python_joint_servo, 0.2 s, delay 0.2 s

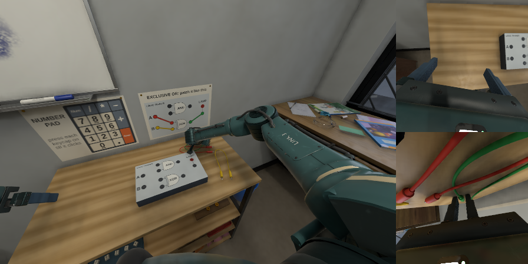R joints 85 24 -122 65 46 -68 -66, 657 -307 796, 52 -57 -64, 74 67 0, 18. L joints 111 81 -108 129 -103 66 -144, 431 296 960, 48 -13 -87, -27 -96 0, 110. Torso joints 344. Base. Camera 110 -34 1289, 75 -32 -58, -39 -92 0
right.servo_j([1.490, 0.412, -2.123, 1.135, 0.798, -1.186, -1.146])
right.gripper.move(0.018)
left.servo_j([1.942, 1.412, -1.885, 2.256, -1.792, 1.144, -2.513])
left.gripper.move(0.110)
torso.move(0.344)
base.move(0.000, 0.000, 0.000)

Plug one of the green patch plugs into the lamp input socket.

right.servo_j([1.495, 0.413, -2.120, 1.140, 0.800, -1.191, -1.150])
right.gripper.move(0.026)
